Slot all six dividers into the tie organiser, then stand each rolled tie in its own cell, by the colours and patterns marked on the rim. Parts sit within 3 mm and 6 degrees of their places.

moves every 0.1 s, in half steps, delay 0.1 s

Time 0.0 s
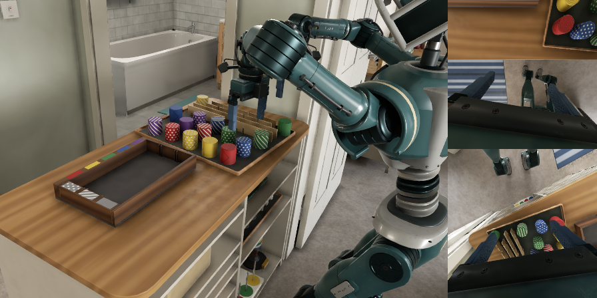C527 R562598546500600500432500426110e626553586 L523602490499600500568500574110e527535415

hold
B501501504
B503503514
B506505528
B510508541
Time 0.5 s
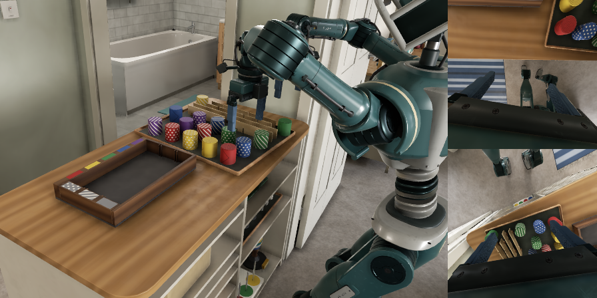C527 R557598543500600500435500424110e620553585 L521602485499600500565500576110e528535411

B512511553
B514513563
B515514569
B517515574
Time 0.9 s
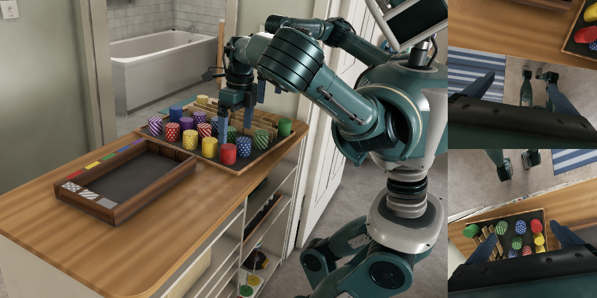C527 R535598525500600500453500412110e592553580 L512602461499600500548500588110e533535393

B517515575
B516515573
B515514569
B514512562
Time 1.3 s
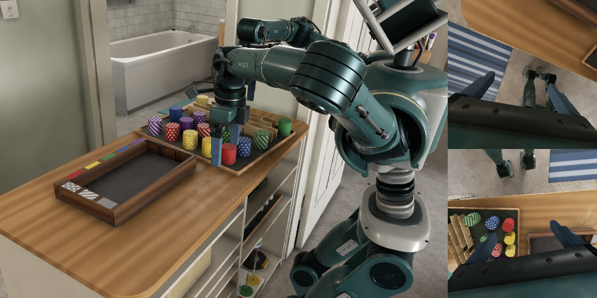C527 R517598502500600500472500404110e560553568 L508602434499600500528500596110e544535372

B512511554
B509509543
B506506530
B504503516
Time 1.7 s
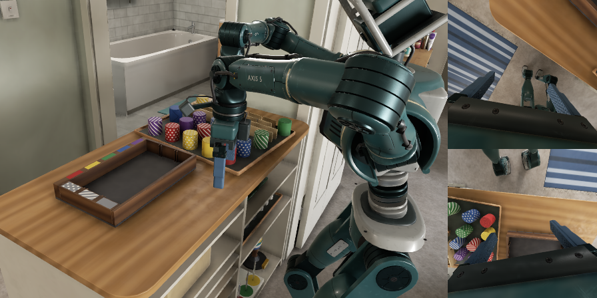C527 R510598489500600500483500401110e542553557 L508602420499600500517500599110e552535360

B502501505
B500500501
B500500503
B501501505
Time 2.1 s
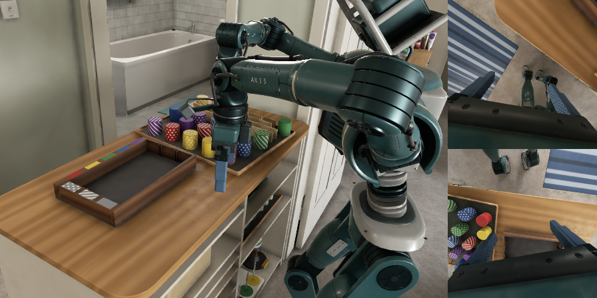C527 R509598488500600500484500401110e541553556 L509602419499600500516500599110e553535359

B502501507
B502501508
B502502510
B503503511
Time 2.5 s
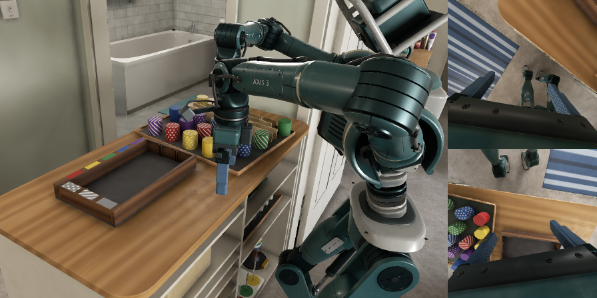C527 R508598485500600500487500401110e538553554 L509602416499600500513500599110e555535358

B503503513
B503502514
B504502515
B504503515
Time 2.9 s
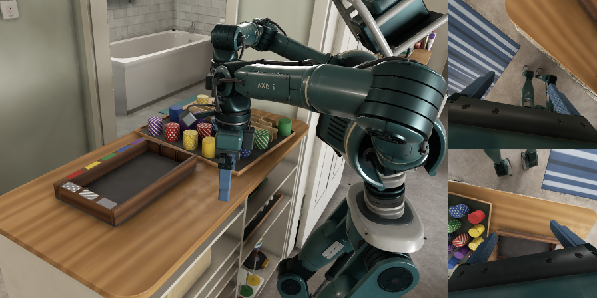C527 R506598480500600500491500400110e533553550 L510602411499600500509500600110e558535355

B504503516
B504503517
B504504518
B504504517
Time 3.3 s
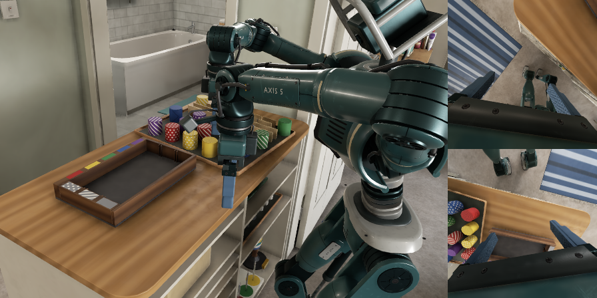C527 R503598472500600500497500400110e527553545 L511602404499600500504500600110e562535351

B504503517
B504503518
B504503518
B504504517
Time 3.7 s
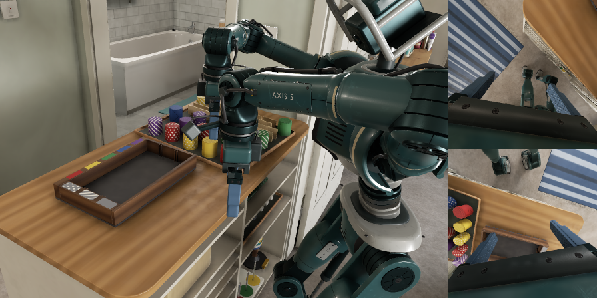C527 R501598466500600500501500400110e521553539 L512602399499600500499500600110e566535347

B504503516
B503503516
B503503515
B503503513
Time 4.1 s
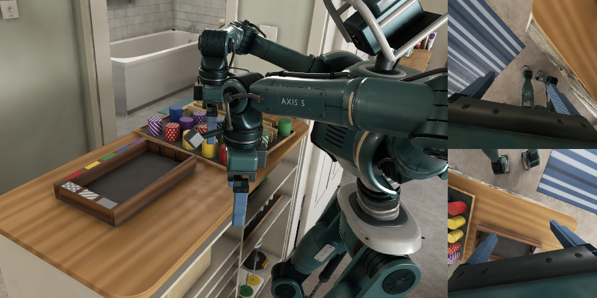C527 R500598460500600500506500400110e516553533 L514602393499600500494500600110e570535344

B503502512
B503502511
B502502510
B502502508
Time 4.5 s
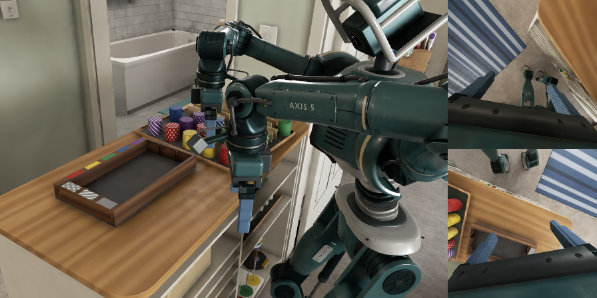C527 R499598455500600500509500400110e512553529 L515602389499600500491500600110e573535342

B502501507
B501501505
B501500504
hold
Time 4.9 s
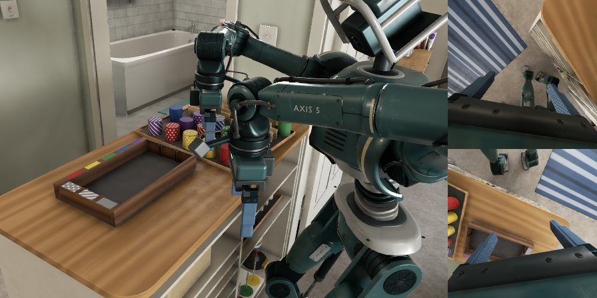C527 R499598453500600500511500401110e511553527 L516602387499600500489500599110e575535341

hold
hold
B500501501
B500501502
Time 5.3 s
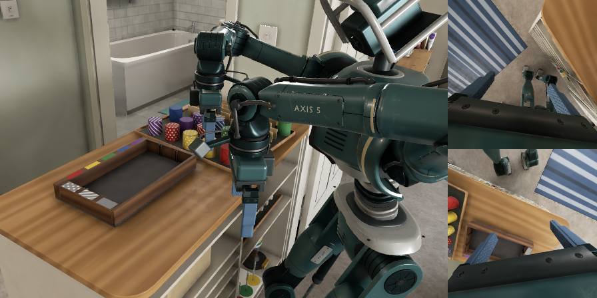C527 R498598453500600500511500401110e511553527 L516602387499600500489500599110e575535341

B500501503
B501500503
B501500504
B501501504
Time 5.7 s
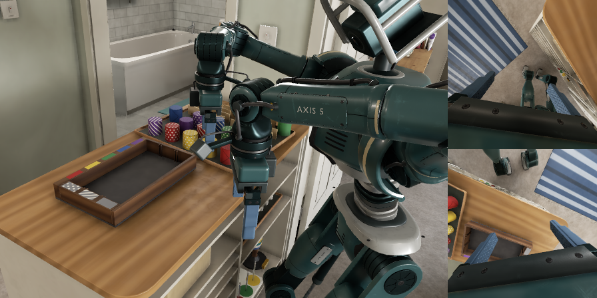C527 R498598451500600500512500401110e510553526 L516602386499600500488500599110e576535341

B501501505
B501501505
B501501506
B502501506
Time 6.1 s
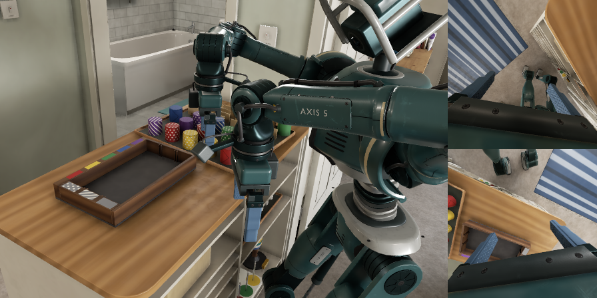C527 R498598450500600500514500401110e508553524 L517602384499600500486500599110e577535340

B502501507
B502502507
B502502507
B502502508
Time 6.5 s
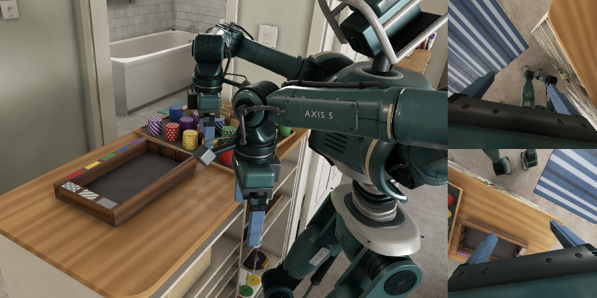C527 R498598446500600500516500401110e506553521 L518602381499600500484500599110e579535338

B501501508
B502501508
B502502508
B502502509
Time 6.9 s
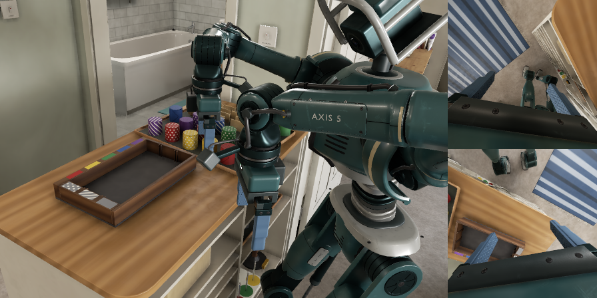C527 R497598443500600500518500402110e504553518 L519602379499600500482500598110e581535337

B502502509
B502501509
B502502509
B502502509
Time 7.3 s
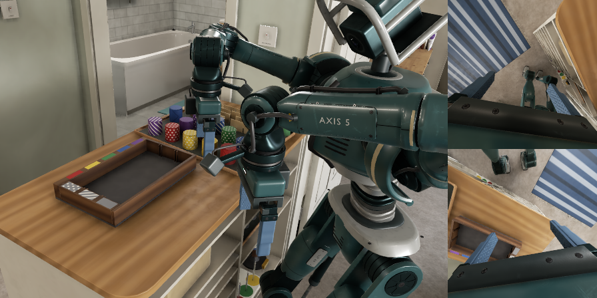C527 R497598440500600500521500402110e502553515 L521602376499600500479500598110e584535336

B502502509
B502501509
B502501509
B502502509
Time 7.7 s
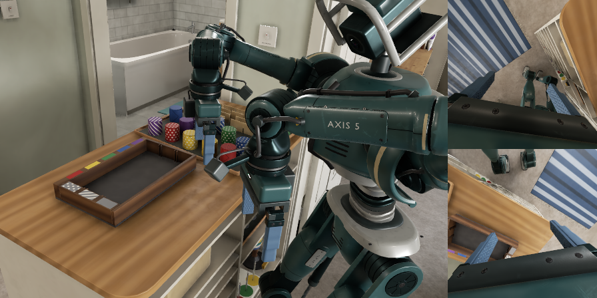C527 R497598436500600500524500403110e499553511 L523602373499600500476500597110e586535335

B502502509
B502502508
B502501508
B502501507
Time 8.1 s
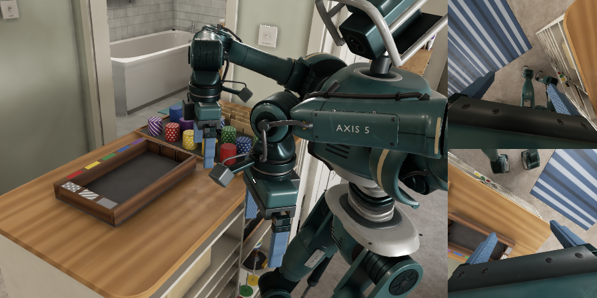C527 R497598433500600500526500403110e497553508 L524602370499600500474500597110e589535333

B502501507
B502502507
B501502507
B501501506
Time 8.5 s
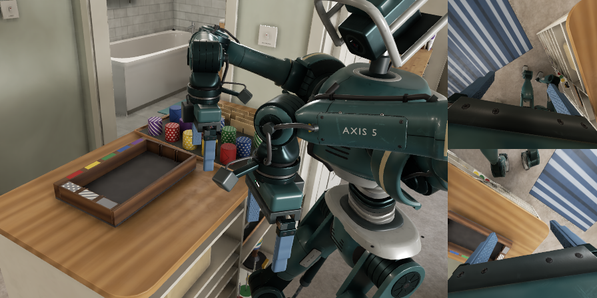C527 R497598430500600500528500404110e496553505 L525602367499600500472500596110e591535332

B501501506
B502501505
B501501505
B501501504
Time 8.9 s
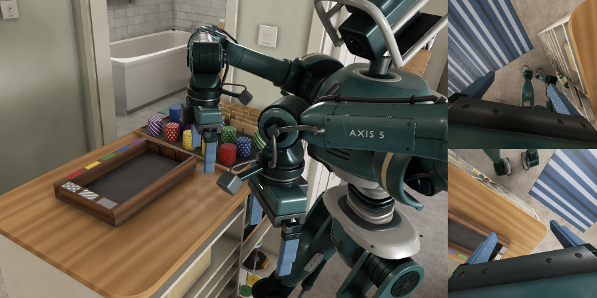C527 R497598427500600500530500405110e495553503 L526602366499600500470500596110e592535332

B501500504
hold
B500500502
B500501502
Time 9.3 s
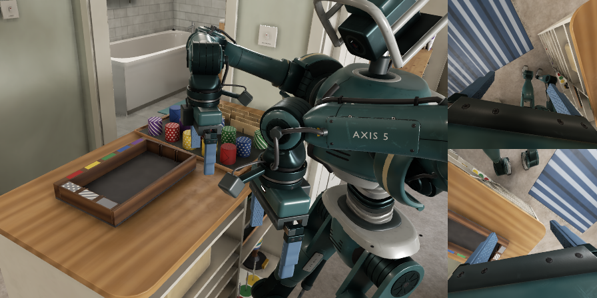C527 R497598427500600500530500405110e494553502 L526602365499600500470500595110e593535332

hold
hold
B501500503
B502501507
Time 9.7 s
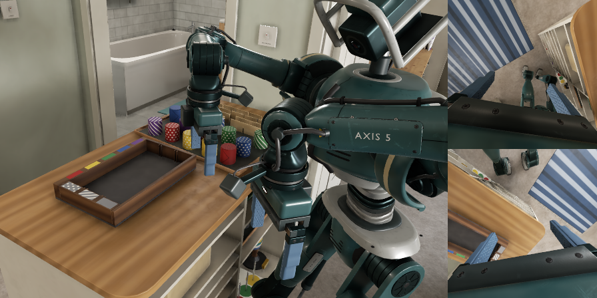C527 R497598426500600500531500405110e494553501 L527602365499600500469500595110e594535331

B502502508
hold
hold
hold
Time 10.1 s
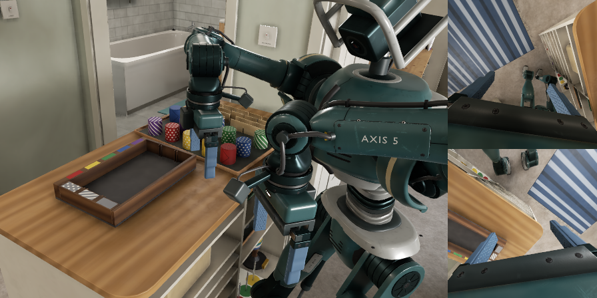C527 R497598424500600500532500405110e493553499 L528602363499600500468500595110e595535331

hold
hold
R496500517501508498460
R489502538501518498460
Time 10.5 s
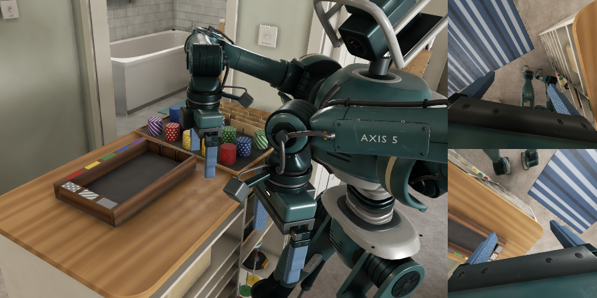C527 R496598426500600500528500404103e493553500 L528602363499600500468500595110e595535331

R481502564501530496460
R475502584501540496460
R470504603502548494460
R468504613500554493500
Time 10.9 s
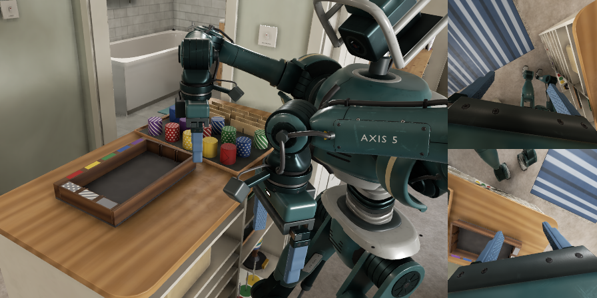C527 R490599445504600500497500400067e493555517 L528602363499600500468500595110e595535331

R467504615498556492500e528510610
R466504617498556492500
R466504612498556492500
R465504614498556492500
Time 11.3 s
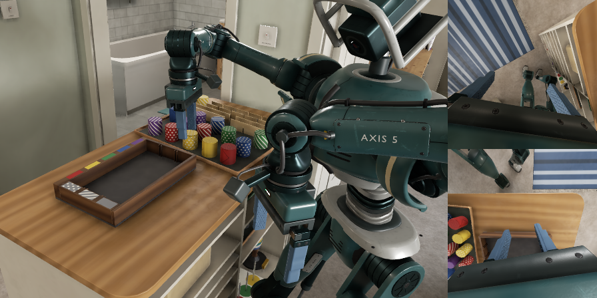C527 R484599466509600496462499408050e500559540 L528602363499600500468500595110e595535331

R465504614497556493500
R466504612497554493500
R466504612497554493500
R465504611496554495500e555516558
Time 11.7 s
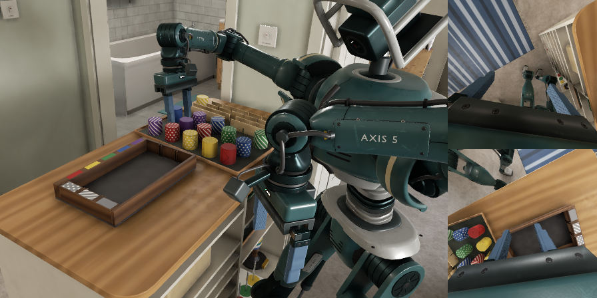C527 R475600494511599488424500435050e512565558 L528602363499600500468500595110e595535331

R467504600497550498500
R471502587497542498500
R480502563498530499500
R486502539498520499500
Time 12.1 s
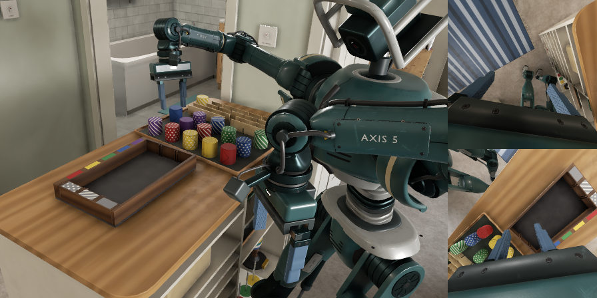C527 R469601510508598482409500459050e521568566 L528602363499600500468500595110e595535331

R493500517500510500500
hold
hold
R500500500
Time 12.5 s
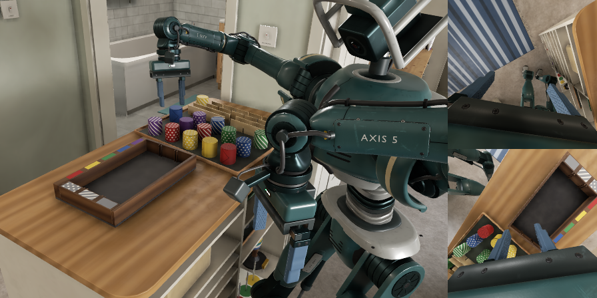C527 R469601512508598482408500461050e522569567 L528602363499600500468500595110e595535331

hold
R502502508500506500466
R509506523498514499500
R517512543498528499500
R524520564498540499500
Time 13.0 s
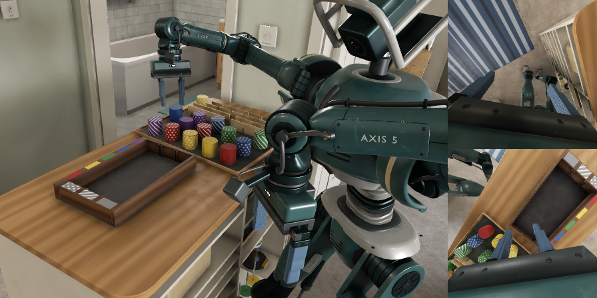C527 R470602515507598481405500468035e526571570 L528602363499600500468500595110e595535331

R531524580497550501500
R533524587497554501500
R532524589498556499500
R534526590500556500500
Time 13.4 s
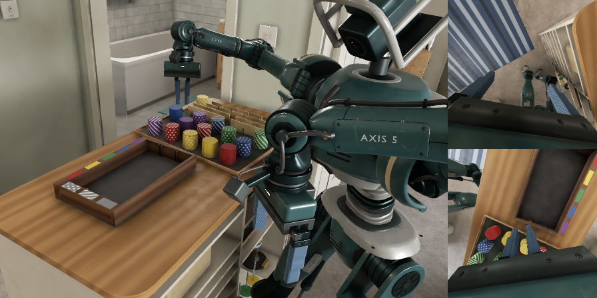C527 R476607533499597478400500505016e543578578 L528602363499600500468500595110e595535331

R534526590500556500500
R534526593498558499500e579534512
R533524591497556501500e573536505
R533526591499556502500
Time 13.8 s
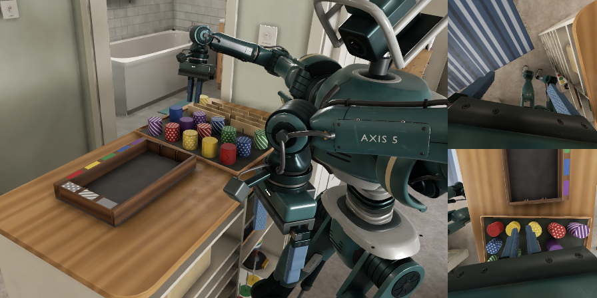C527 R483612552489597479411501546016e561585581 L528602363499600500468500595110e595535331

R533526591500556500500
R534524593500556500500
R534524593501556503500e558520493
R533526594501556503500e552522491
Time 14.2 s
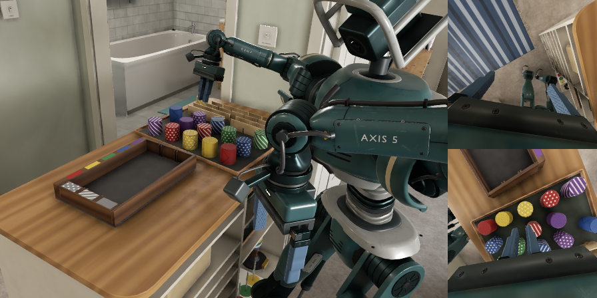C527 R490618572481597484438501578016e574589580 L528602363499600500468500595110e595535331

R534526593499556502500e544516491
R534526593499556502500e540512491
R534524593502556501500e533512491
R535524595502556501500
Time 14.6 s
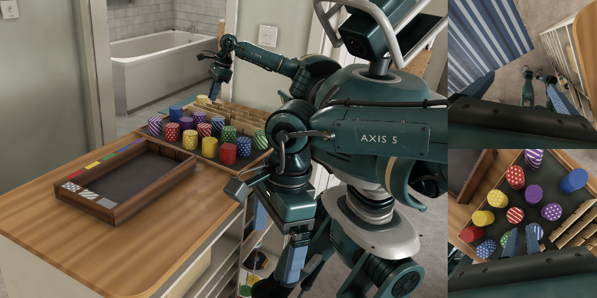C527 R498624595474596494481501598016e583592579 L528602363499600500468500595110e595534331

R535526595501556503500
R536526594501556503500
R536524591502556501500e509504497
R536524594503556502500e501508498
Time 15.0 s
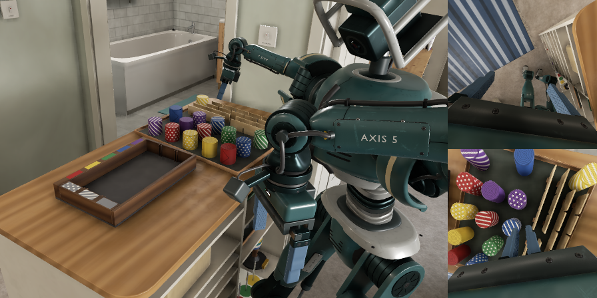C527 R505629613472596504517501598016e586593578 L528602363499600500468500595110e595535331

R536530591503554502500e498508499
R532538582502548501500e496504499
R523542559502536501500e492506502
R511542531502518501500e497510498
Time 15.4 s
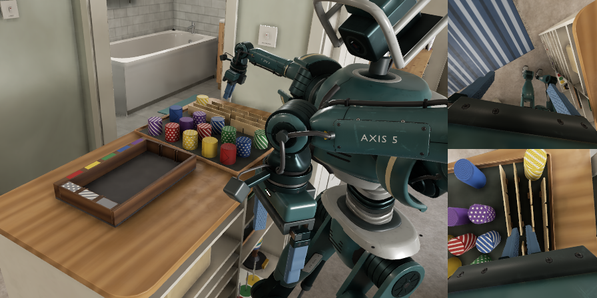C527 R512637633475596515555501584016e585594578 L528602363499600500468500595110e595535331

R503532509502506501500e502510497
R502516501e501506498
hold
hold
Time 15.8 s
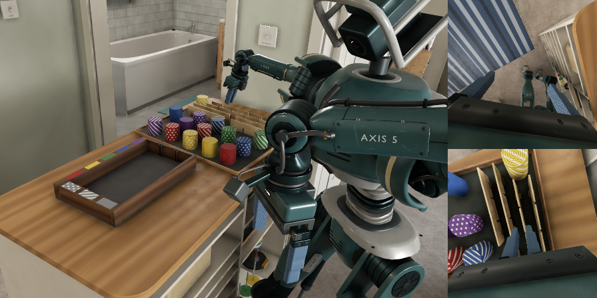C527 R513641634475595517557501582016e585596577 L528602363499600500468500595110e595534331

hold
R502518501
R503536502500498500500
R502546501
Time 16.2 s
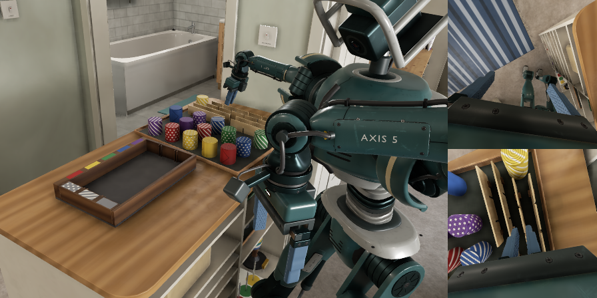C527 R513645634475595517557500582016e586597577 L528602363499600500468500595110e595534331

R500544500
R500542500
R500536500e495518497
R498522499
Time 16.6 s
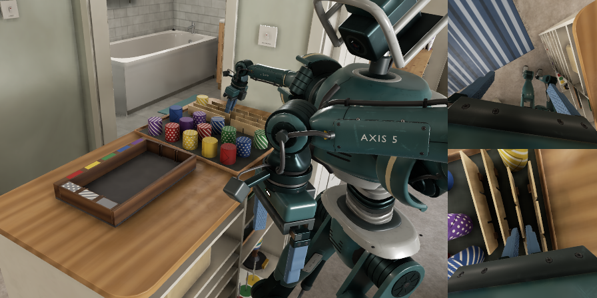C527 R513654634475595517556500583016e585600576 L528602363499600500468500595110e595534331

hold
hold
R500498500500500500484
hold
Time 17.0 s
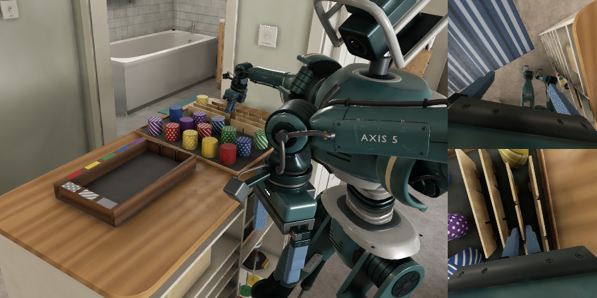C527 R513655634475595517556500583009e585600576 L528602363499600500468500595110e595534331

hold
hold
hold
hold
R500478500
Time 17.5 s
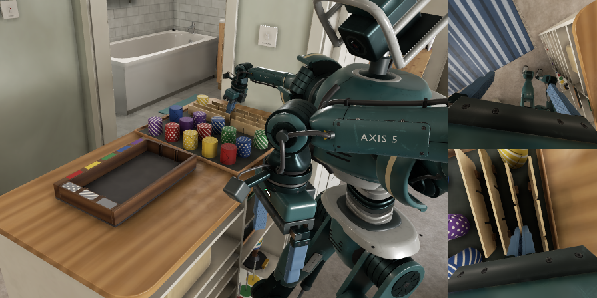C527 R513655634475595517556500583003e585600576 L528602363499600500468500595110e595534331

R500454500
R500432500
R498422496e500478507
R486422478500492500500e498482506
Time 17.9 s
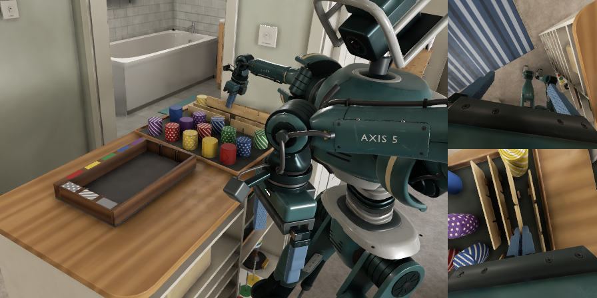C527 R513642634475595517556500583003e586596577 L528602363499600500468500595110e595535331

R471432457500484500500e498488503
R454460428500476500500
R439488407500468500500
R433502395498464499500e489502502
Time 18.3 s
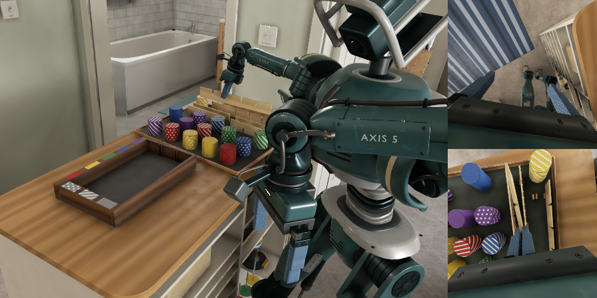C527 R502633617472595512538500592003e585594578 L528602363499600500468500595110e595534331

R434502394498464499500e478504504
R431500391498464499500e472502506
R433500395500464500500
R433500395499464502500
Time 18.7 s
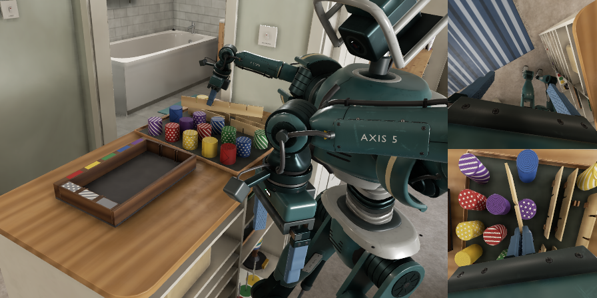C527 R488633594470595504512499599003e579593579 L528602363499600500468500595110e595534331

R434500394497464501500
R435500392498462499500e444486508
R434500394500464500500e436488506
R432498392499464502500
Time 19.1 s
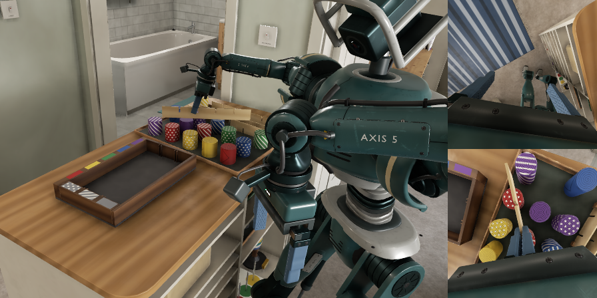C527 R474633571470595496485500599003e567590581 L528602363499600499468500595110e595534331

R434498394499464502500
R437500396500464500500
R436500395500464500500
R436500395499464502500
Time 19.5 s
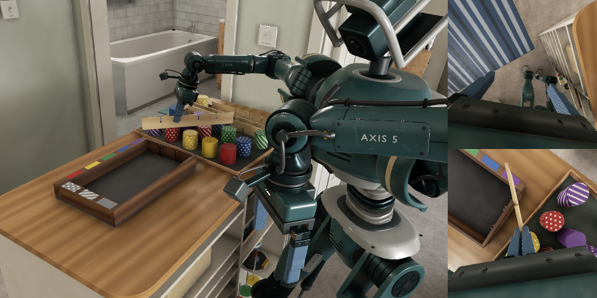C527 R460633547473595488459500591003e549582580 L528602363499600499468500595110e595534331

R434500394497464501500
R434498396497464501500
R436498397500464500500
R436498395502464501500
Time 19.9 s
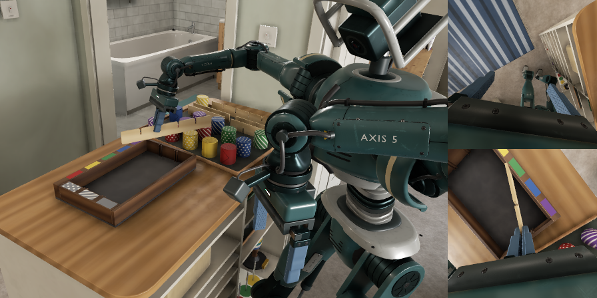C527 R448633527477595481439501579003e528574572 L528602363499600499468500595110e595534331

R437500396499464502500e411466436
R436500395499464502500e411470424
R435498399499466502500e416482417
R442510406500468500500e427496418
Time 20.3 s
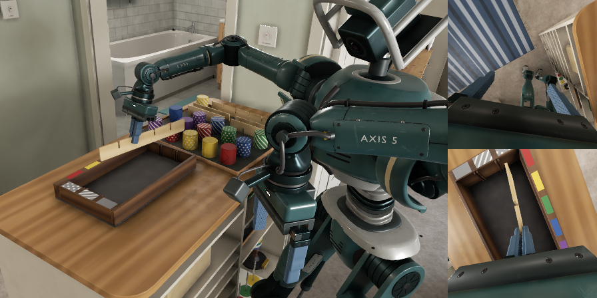C527 R433633502483595475418500558003e509568556 L528602363499600500468500595110e595535331

R452522420500472500500e442508425
R472532452499484502500
R489534481499494502500
R498522499
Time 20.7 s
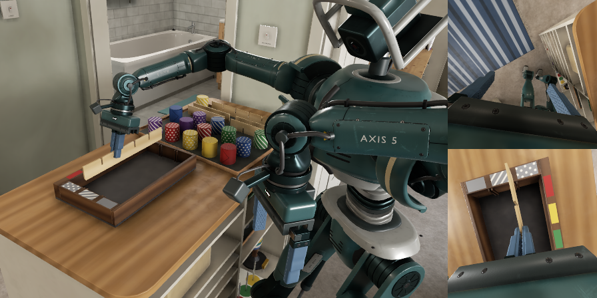C527 R428640493485595473413500549003e501571545 L528602363499600500468500595110e595535331

hold
hold
hold
R498504503
R497508505502500501500
